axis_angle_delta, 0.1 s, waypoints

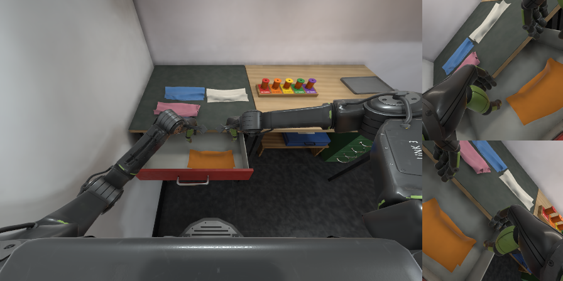R 514 -94 859, -2 -1 -100, 97 24 -2, 33, tips 15 23 124, 21 71 125, 4 71 125, -13 71 122, -27 73 109. L 510 90 858, -3 1 -100, -97 25 3, 33, tips 15 -23 125, 21 -71 126, 3 -71 126, -12 -72 122, -27 -74 109. Base. Head 0 54. Camera 96 0 1406, 58 0 -81, 0 -100 0

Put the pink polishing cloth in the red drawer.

right position: 0.8 -0.1 1.9; rotation: -0.15 0.99 -0.01 1.1; gripper: 3.6; thumb: 0.0 -0.2 0.0; index: 0.0 0.1 0.0; middle: 0.0 0.1 0.0; ring: 0.0 0.0 0.0; little: 0.0 0.2 0.0
left position: 0.9 0.0 1.9; rotation: 0.09 0.99 -0.06 1.2; gripper: 3.6; thumb: 0.0 0.2 0.0; index: 0.0 -0.2 0.0; middle: 0.1 -0.1 0.0; ring: 0.0 -0.1 0.0; little: 0.0 0.0 0.0
base: 0.0 0.0 0.0
head: -0.4 0.0
